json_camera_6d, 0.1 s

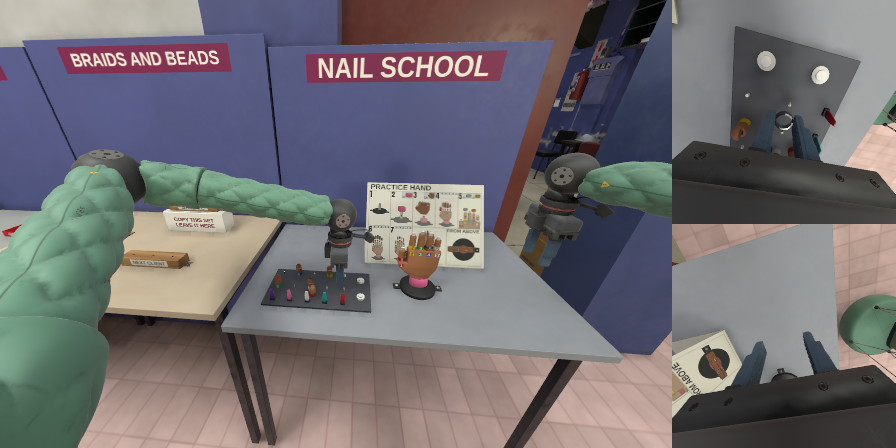R 513 78 616, 0 90 44, -11 44 -89, 53. L 13 163 738, 1 90 44, -9 44 -90, 24. Camera 521, 0 -90 -44
{"right": {"position": [0.513, 0.078, 0.616], "rotation": [0.994, 0.043, -0.097, -0.106, 0.437, -0.893], "gripper": 0.053}, "left": {"position": [0.013, 0.163, 0.738], "rotation": [0.996, 0.032, -0.081, -0.086, 0.437, -0.895], "gripper": 0.024}}

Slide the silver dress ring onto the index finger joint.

{"right": {"position": [0.514, 0.078, 0.615], "rotation": [0.994, 0.043, -0.097, -0.106, 0.437, -0.893], "gripper": 0.053}, "left": {"position": [0.047, 0.122, 0.721], "rotation": [0.996, 0.033, -0.080, -0.087, 0.438, -0.895], "gripper": 0.000}}
